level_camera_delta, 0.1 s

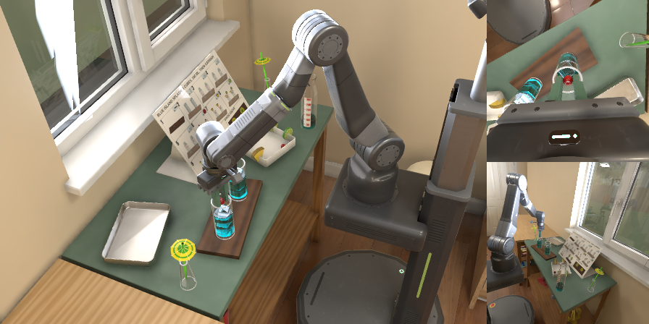R -129 1062 1017, 0 100 0, -70 0 -72, 20. Base. Camera 1220, -4 67 74, 100 6 0

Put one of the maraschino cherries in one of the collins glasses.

R499513500500500500506 B500500500
